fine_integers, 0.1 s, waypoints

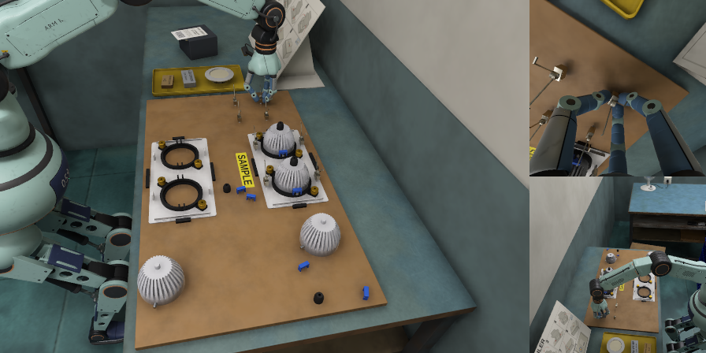R 612 157 33, -1 0 -100, 100 -1 -1, 9, tips 0 -20 146, 7 5 147, -8 5 147. Base. Camera 377 -807 637, 19 70 -69, 98 -22 4
61186,15738,3278,-22365,-22039,128,888,0,-1970,14636,747,453,14749,-756,468,14730,0,0,0

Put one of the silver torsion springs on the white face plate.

61175,15735,3293,-22363,-22038,132,0,0,-1570,14536,347,153,14449,-356,168,14430,-52,-35,1
